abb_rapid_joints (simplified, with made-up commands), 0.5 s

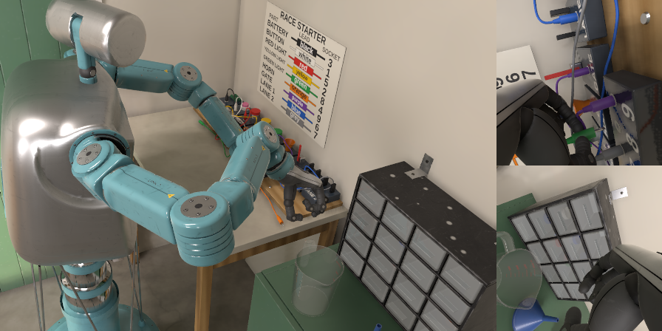R joints 126 68 -111 126 56 -85 43, 477 -370 296, 4 -50 -87, 100 9 0, 12, tips 17 28 107, 17 66 108, 7 43 74. L joints 86 10 -118 68 24 -86 55, 630 209 87, 17 84 -52, -98 17 -5, 1, tips 17 -34 106, 19 -55 108, 7 -45 62. Torso joints 314. Base. Camera 11 -1044 994, 34 75 -58, 93 -35 9
T_ROB_R: MoveAbsJ [126.0,68.3,-110.7,126.4,56.2,-85.4,42.8], v10, fine, tool0;
T_ROB_R: g_MoveTo 12.0;
T_ROB_R: Set_thumb [17.2,27.8,106.6];
T_ROB_R: Set_index [17.3,66.5,107.8];
T_ROB_R: Set_middle [6.6,43.1,73.7];
T_ROB_L: MoveAbsJ [85.5,9.6,-117.6,68.2,24.0,-85.8,54.9], v10, fine, tool0;
T_ROB_L: g_MoveTo 0.8;
T_ROB_L: Set_thumb [17.3,-34.4,106.5];
T_ROB_L: Set_index [18.6,-55.5,108.0];
T_ROB_L: Set_middle [6.8,-44.9,62.2];
Set_torso [314.2];
Set_base [0.0,0.0,0.0];

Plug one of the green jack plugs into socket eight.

T_ROB_R: Set_thumb [17.1,27.7,106.6];
T_ROB_R: Set_index [17.1,67.1,108.1];
T_ROB_R: Set_middle [6.6,43.1,73.8];
T_ROB_L: MoveAbsJ [85.5,10.2,-117.6,68.5,23.8,-85.7,55.0], v10, fine, tool0;
T_ROB_L: g_MoveTo 0.0;
T_ROB_L: Set_thumb [18.2,-40.4,103.6];
T_ROB_L: Set_index [19.6,-50.4,106.0];
T_ROB_L: Set_middle [6.8,-44.9,62.1];
